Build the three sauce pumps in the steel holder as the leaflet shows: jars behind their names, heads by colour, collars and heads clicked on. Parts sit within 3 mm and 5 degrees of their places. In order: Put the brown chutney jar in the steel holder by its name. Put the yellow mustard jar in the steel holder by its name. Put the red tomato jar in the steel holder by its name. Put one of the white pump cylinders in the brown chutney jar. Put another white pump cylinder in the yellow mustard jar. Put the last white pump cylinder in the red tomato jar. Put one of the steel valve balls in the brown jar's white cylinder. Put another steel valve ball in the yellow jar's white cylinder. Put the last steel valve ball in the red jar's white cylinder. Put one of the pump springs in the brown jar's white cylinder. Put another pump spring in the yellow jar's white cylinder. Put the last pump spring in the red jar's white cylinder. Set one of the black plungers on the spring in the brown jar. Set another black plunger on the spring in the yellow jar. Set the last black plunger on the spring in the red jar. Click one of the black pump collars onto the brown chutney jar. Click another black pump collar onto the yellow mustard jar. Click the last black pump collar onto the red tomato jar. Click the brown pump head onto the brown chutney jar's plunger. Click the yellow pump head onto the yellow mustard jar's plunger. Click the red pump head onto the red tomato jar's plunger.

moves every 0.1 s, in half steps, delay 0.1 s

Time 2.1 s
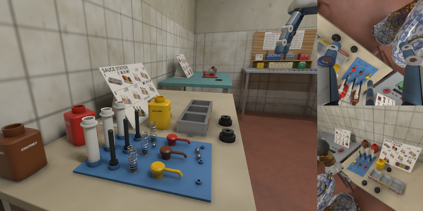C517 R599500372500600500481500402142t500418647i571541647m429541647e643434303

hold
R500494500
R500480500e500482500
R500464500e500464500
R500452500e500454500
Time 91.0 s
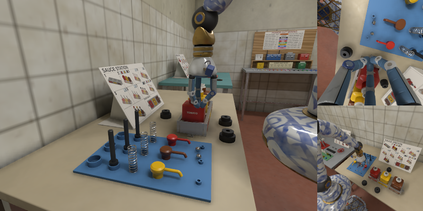C517 R536542385500600500414500552001t500492647i507504647m492504647e583421352

R489552450500506500500t500491500i509505500m492504500
R490580456500506500500
R494588474500504500500i503502500m497502500
R498576492
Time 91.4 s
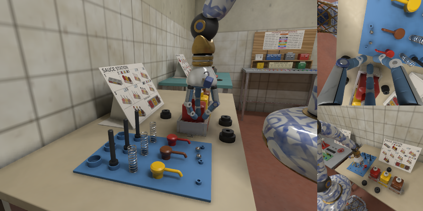C517 R534551376500600500417500555019t500482647i515509647m485508646e577423349

R499558498
R502532499
R502512499
hold
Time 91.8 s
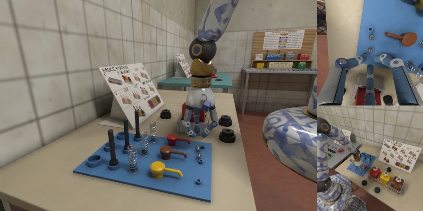C517 R533563375500600500417500556021t500481647i516509647m484509647e567429352

hold
hold
R501512497
R499528494
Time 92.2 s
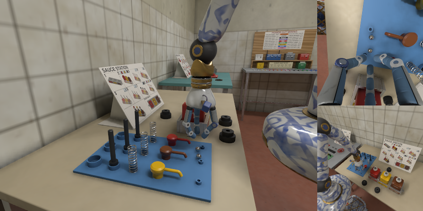C517 R534564375500600500417500556021t500481647i516509647m484509647e567429352

R498542490
R498548490
R500544496
R502532499
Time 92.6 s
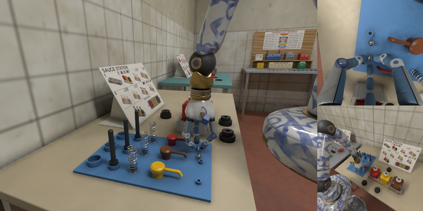C517 R533573373500600500417500556021t500481647i516509647m484509647e561434354

R502516499
hold
hold
Rt500502500i498498500m502499500
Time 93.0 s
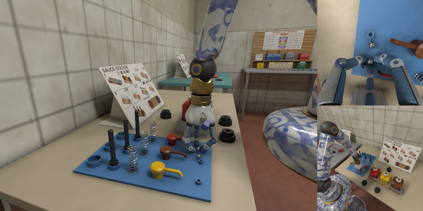C517 R533576373500600500417500556021t500482646i515510647m484509647e558437356

Rt500505500i496497500m504497500
R500504500
Rt500505500i495497500m505497500
Rt500505500i495497500m505498500
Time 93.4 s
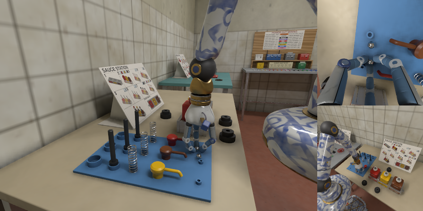C517 R533576373499600500417500556015t500486647i514508647m486507647e558437356

Rt500499500m503499500
Rt500502498i495497497m505498497
Rt500506497i491495495m509495495
Rt500508496i490494494m510495494
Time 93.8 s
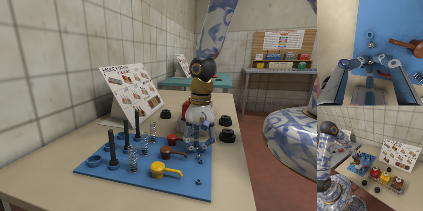C517 R533576373499600500417499556013t500487646i513508647m487507647e559436356

R504500500t500507497m509496495
R503494501
R503476501
R501454502
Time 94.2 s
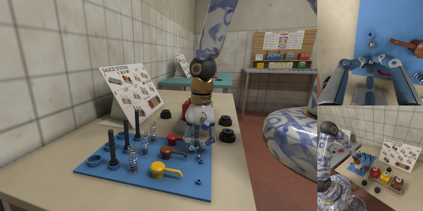C517 R533575373500600500417500556011t500488646i513508647m488507646e559436356

R503428505
R502408514
R505400529
R510402544
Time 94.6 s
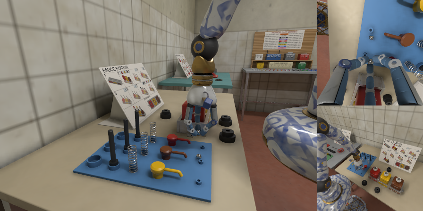C517 R534559375499600500417499556011t500488646i513508647m488507646e569428351

R512410563
R516418581
R520430597
R523444609
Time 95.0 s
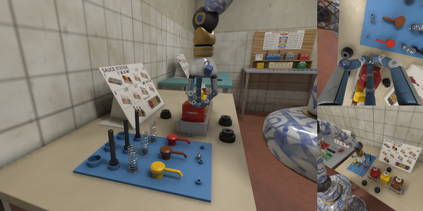C517 R537540389499600500417499555011t500488646i513508647m488507646e583421353

R523460618
R523470624
R524478626
R525484623m508495496e467524547
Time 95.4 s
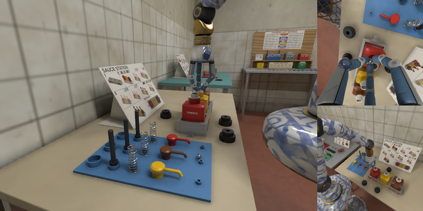C517 R542532414500600499417500555011t500488646i513508647m488507646e584421360

R524490621
R523494618
R522504611
R520516594
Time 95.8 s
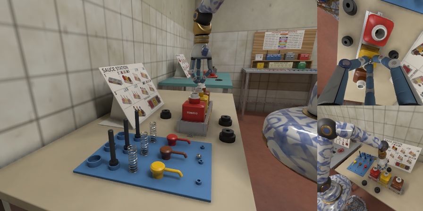C517 R547530439500600499417500555011t500488646i513507647m488506647e577427372

R512528558
R504532527
R501522506
hold
